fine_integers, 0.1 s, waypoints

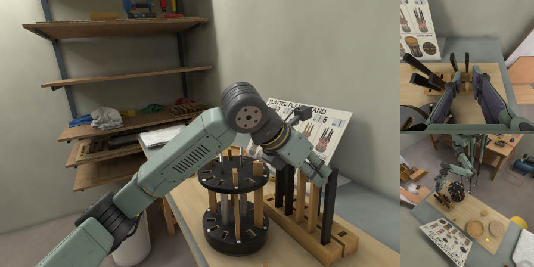R 784 266 1016, 71 8 -70, 11 -99 0, 21. Base. Camera 444 -100 1272, 23 92 -31, 96 -27 -9
78443,26589,101626,-28570,-1501,-11909,2108,0,0,0

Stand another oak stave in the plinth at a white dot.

78464,26650,100530,-28640,-1394,-11861,2110,-12,-37,-1
